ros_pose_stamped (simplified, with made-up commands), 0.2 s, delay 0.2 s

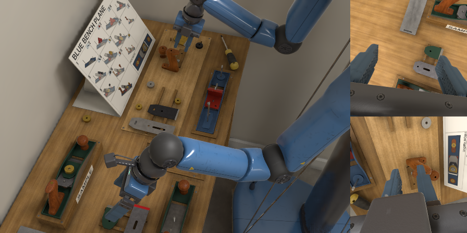R 498 -296 189, 24 4 -97, 95 -22 23, 28. L 629 362 290, 55 15 -82, -5 -98 -20, 94. Base. Camera 455 839 1269, 4 -60 -80, -100 -6 0
right_pose: {position: {x: 0.4981, y: -0.2957, z: 0.1893}, orientation: {x: 0.773, y: 0.623, z: 0.106, w: 0.061}}
right_gripper: {position: 0.0278}
left_pose: {position: {x: 0.6290, y: 0.3619, z: 0.2901}, orientation: {x: -0.953, y: 0.052, z: -0.285, w: 0.092}}
left_gripper: {position: 0.0940}
base: {forward: 0.0000, left: 0.0000, turn_left: 0.000}

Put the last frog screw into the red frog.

right_pose: {position: {x: 0.5174, y: -0.3741, z: 0.1336}, orientation: {x: 0.779, y: 0.623, z: 0.063, w: -0.006}}
left_pose: {position: {x: 0.6294, y: 0.3615, z: 0.2900}, orientation: {x: -0.953, y: 0.052, z: -0.285, w: 0.092}}
base: {forward: -0.0001, left: 0.0001, turn_left: 0.000}
